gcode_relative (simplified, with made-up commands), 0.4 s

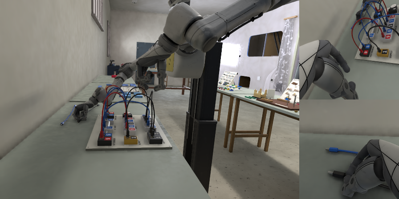R 655 -57 4, 4 62 -79, 100 -7 0, 0, tips 18 42 121, 19 59 122, 7 47 69, -11 45 61. L 312 540 304, 0 0 -100, -71 70 0, 12, tips 16 -30 122, 18 -71 124, 7 -47 80, -11 -43 71. Base. Camera 418 1174 400, -16 -97 -20, -99 15 5

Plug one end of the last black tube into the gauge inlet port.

T1 G91 G1 X-19.2 Y4.2 Z59.1 A-1.7 B0.2 C12.2 S0.0
T1 M100 (thumb) 0.9 4.0 -1.3
T1 M100 (index) 0.3 -2.6 -2.1
T1 M100 (ring) 0.0 0.8 -1.0
T2 G91 G1 X0.0 Y0.0 Z0.0 A0.0 B0.0 C0.0 S12.6
